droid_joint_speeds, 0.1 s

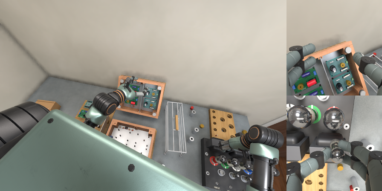R joints 1 18 107 20 -107 -103, 413 -314 1005, -1 1 -100, -31 95 2, 9, tips 0 -12 144, 12 14 146, -12 15 146. L joints -26 16 140 14 -44 85, 470 219 1193, 91 -19 -38, -25 -96 -10, 59, tips 0 39 146, 12 -37 147, -12 -37 147. Torso joints 931. Base. Camera 114 30 1681, 51 24 -83, 43 -90 0

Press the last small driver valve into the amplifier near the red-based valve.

[-0.01, 0.04, 0.00, 0.05, 0.02, 0.01, 1.00, 0.000, 0.000, 0.000, 0.000, 0.000, 0.000, 0.000, 0.000, 0.000, 0.00, -0.11, 0.02, 0.00, -0.04, -0.11, 0.53, 0.000, 0.000, 0.000, 0.000, 0.000, 0.000, 0.000, 0.000, 0.000, 0.000, -0.051, 0.207, -0.23]
